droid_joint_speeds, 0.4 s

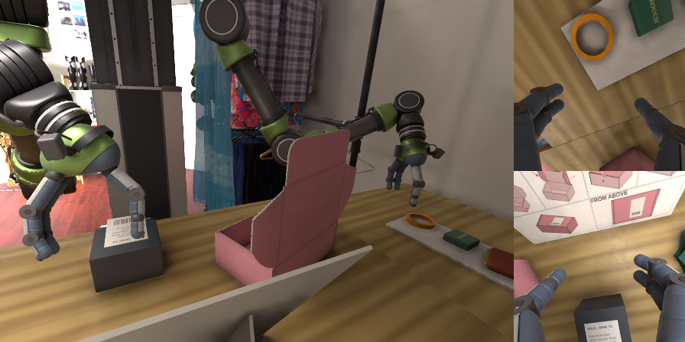R joints -11 -5 141 36 -98 117, 441 -89 971, 38 3 -92, -9 -99 -7, 89, tips 0 -54 146, 12 53 147, -12 53 147. L joints 61 25 94 44 -110 109, 398 634 910, 2 1 -100, 88 -48 1, 93, tips 0 56 146, 12 -55 146, -12 -54 146. Torso joints 588. Base. Camera 800 -24 1174, -85 42 -32, 43 90 4

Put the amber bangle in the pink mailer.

[0.00, 0.00, 0.00, 0.00, 0.00, 0.00, 0.29, 0.000, 0.000, 0.000, 0.000, 0.000, 0.000, 0.000, 0.000, 0.000, 0.04, 0.25, -0.42, -0.26, 0.59, 0.47, 0.26, 0.000, 0.000, 0.000, 0.000, 0.000, 0.000, 0.000, 0.000, 0.000, 0.000, 0.000, 0.000, 0.000]
